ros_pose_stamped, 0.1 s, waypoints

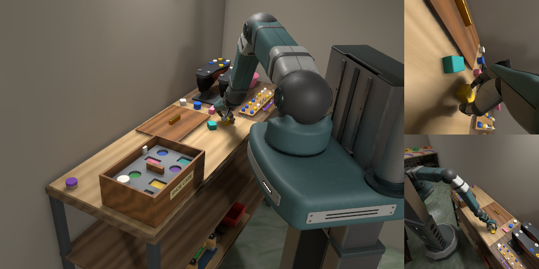R 16 -698 36, -43 -28 -86, 52 -86 2, 27, tips 15 17 124, 15 76 125, 6 44 74. Base. Camera 419 673 774, -18 -85 -50, -98 19 4
pose: {position: {x: 0.0155, y: -0.6982, z: 0.0358}, orientation: {x: 0.929, y: 0.256, z: -0.254, w: 0.080}}
gripper: {position: 0.0275}
thumb: {thumb_x: 0.0149, thumb_y: 0.0175, thumb_z: 0.1243}
index: {index_x: 0.0150, index_y: 0.0764, index_z: 0.1254}
middle: {middle_x: 0.0058, middle_y: 0.0435, middle_z: 0.0740}
base: {forward: 0.0000, left: 0.0000, turn_left: 0.000}

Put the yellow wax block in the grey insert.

pose: {position: {x: 0.0159, y: -0.6981, z: 0.0365}, orientation: {x: 0.927, y: 0.259, z: -0.258, w: 0.084}}
gripper: {position: 0.0195}
thumb: {thumb_x: 0.0149, thumb_y: 0.0225, thumb_z: 0.1243}
index: {index_x: 0.0150, index_y: 0.0714, index_z: 0.1254}
middle: {middle_x: 0.0057, middle_y: 0.0437, middle_z: 0.0742}
